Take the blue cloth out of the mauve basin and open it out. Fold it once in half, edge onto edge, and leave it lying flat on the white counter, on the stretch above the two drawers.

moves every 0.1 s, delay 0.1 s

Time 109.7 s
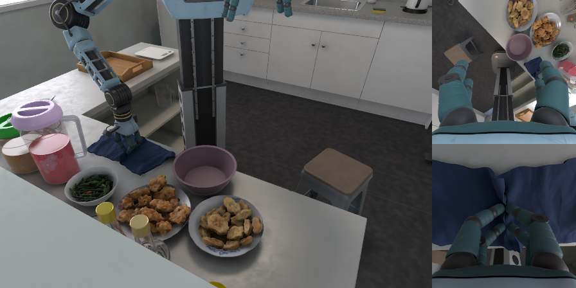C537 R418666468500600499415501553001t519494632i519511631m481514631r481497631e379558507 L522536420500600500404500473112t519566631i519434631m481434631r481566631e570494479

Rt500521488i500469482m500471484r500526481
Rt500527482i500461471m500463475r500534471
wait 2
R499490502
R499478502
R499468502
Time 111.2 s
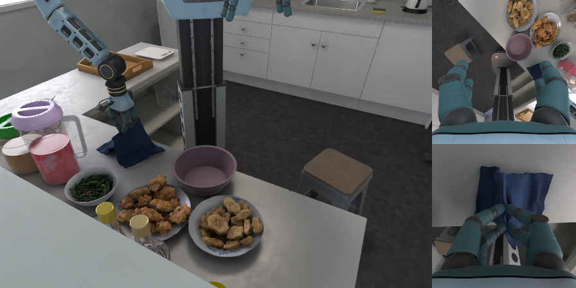C537 R418640468500600499415501552000t519495631i519510631m481512630r481497631e373528484 L522536420500600500404500473112t519566631i519434631m481434631r481566631e570494479

R498482503
hold
hold
R499499502
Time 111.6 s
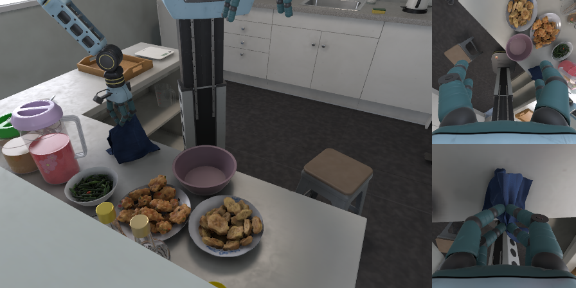C537 R418634468500600500415500552000t519495631i519510631m481512630r481497631e378514473 L522536420500600500404500473112t519566631i519434631m481434631r481566631e570494479

hold
hold
hold
hold
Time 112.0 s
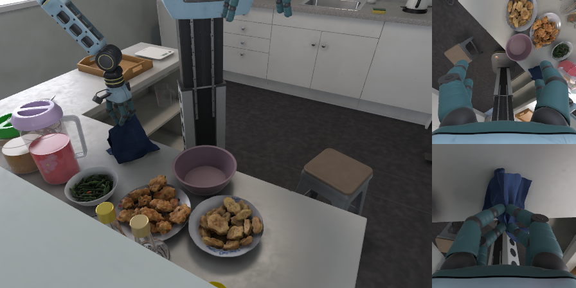C537 R418634468500600500415500552000t519495631i519510631m481512630r481497631e378514473 L522536420500600500404500473112t519566631i519434631m481434631r481566631e570494479

hold
hold
hold
hold
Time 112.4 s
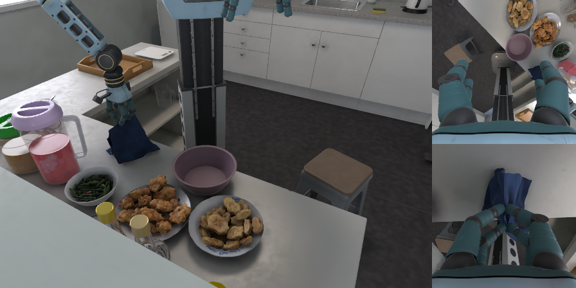C537 R418634468500600500415500552000t519495631i519510631m481512630r481497631e378514473 L522536420500600500404500473112t519566631i519434631m481434631r481566631e570494479

hold
hold
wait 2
R499486500500499500500
R497473500
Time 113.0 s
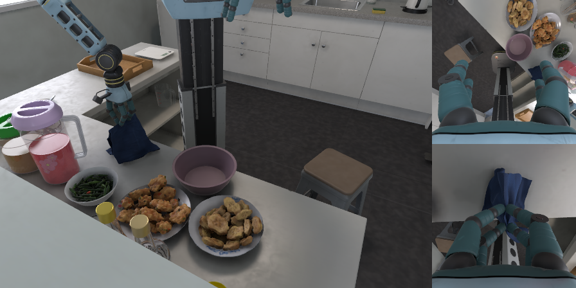C537 R418634468500600500415500552000t519495631i519510631m481512630r481497631e378514473 L522536420500600500404500473112t519566631i519434631m481434631r481566631e570494479

R496464499500498500500
R496462499
R496462499500498500500e529448495
R495464499
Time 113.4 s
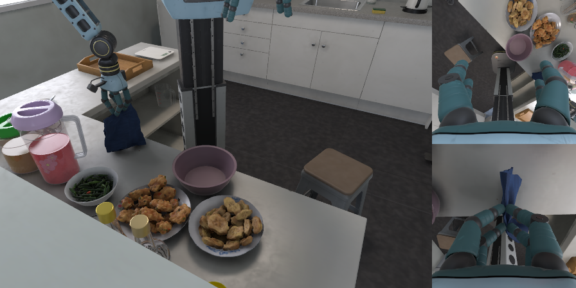C537 R416622467500600500414500550000t519495631i519510631m481512630r481497631e384499470 L522536420500600500404500473112t519566631i519434631m481434631r481566631e570494479

R496475500
hold
hold
hold
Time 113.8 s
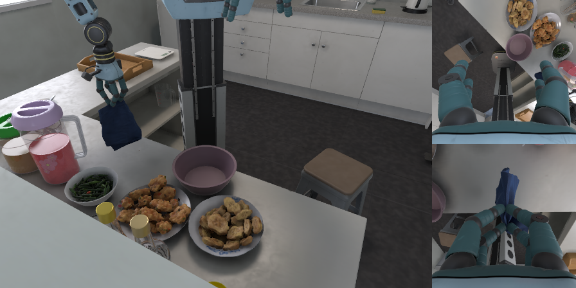C537 R415614467500600500413500550000t519495631i519510631m481512630r481497631e392486470 L522536420500600500404500473112t519566631i519434631m481434631r481566631e570494479

hold
hold
hold
hold
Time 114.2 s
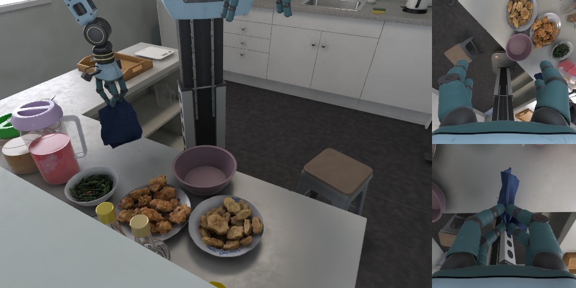C537 R415614467500600500413500550000t519495631i519510631m481512630r481497631e392486470 L522536420500600500404500473112t519566631i519434631m481434631r481566631e570494479

R501499502
hold
hold
hold
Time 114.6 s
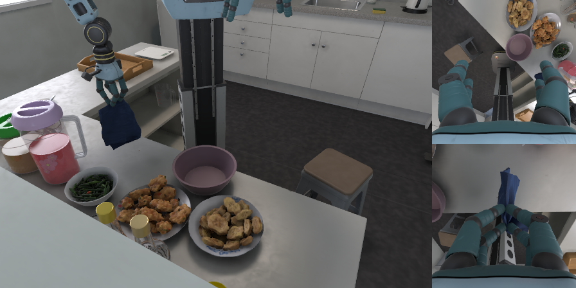C537 R415614467500600500413500549000t519495631i519510631m481512630r481497631e392486470 L522536420500600500404500473112t519566631i519434631m481434631r481566631e570494479

hold
hold
hold
hold
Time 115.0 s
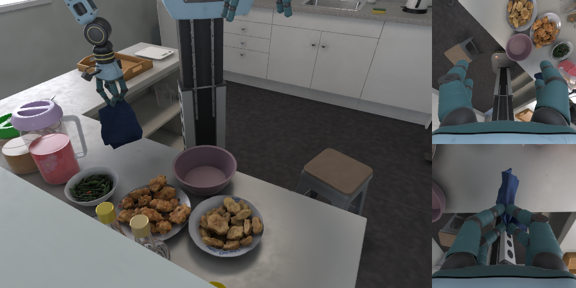C537 R415614467500600500413500549000t519495631i519510631m481512630r481497631e392486470 L522536420500600500404500473112t519566631i519434631m481434631r481566631e570494479

hold
hold
hold
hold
